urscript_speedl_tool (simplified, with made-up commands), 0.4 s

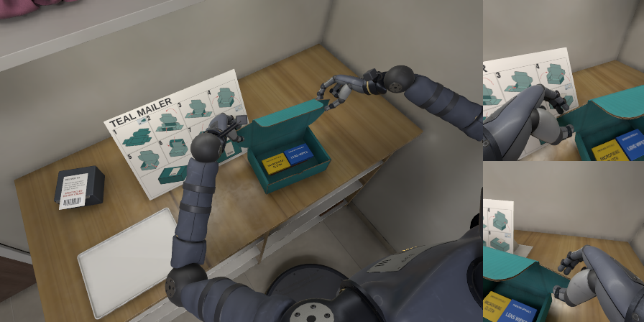R 268 683 621, -54 82 -20, -39 -4 92, 28, tips 15 25 124, 23 68 125, 6 69 125, -10 40 66, -21 39 59. L -16 682 498, 51 82 26, 40 4 -92, 28, tips 15 -25 125, 23 -68 125, 6 -68 125, -10 -40 66, -22 -39 59. Base. Camera 870, -1 86 50, 100 1 0

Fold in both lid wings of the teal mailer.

right: speedl(in_tool([0.001, -0.001, -0.001, 0.00, 0.00, 0.00]), a=5)
right: rq_move(199)
right: set_thumb([0.000, 0.010, 0.000])
right: set_index([-0.001, -0.011, 0.001])
right: set_middle([0.000, -0.011, 0.000])
right: set_ring([0.000, 0.000, 0.000])
right: set_little([0.000, 0.000, 0.000])
left: speedl(in_tool([0.000, 0.000, 0.000, 0.00, 0.00, 0.00]), a=5)
left: rq_move(206)
left: set_thumb([0.000, -0.014, 0.000])
left: set_index([0.000, 0.011, 0.000])
left: set_middle([0.000, 0.014, -0.001])
left: set_ring([0.000, 0.000, 0.000])
left: set_little([0.000, 0.000, 0.000])
set_base([0.000, 0.000, 0.000])
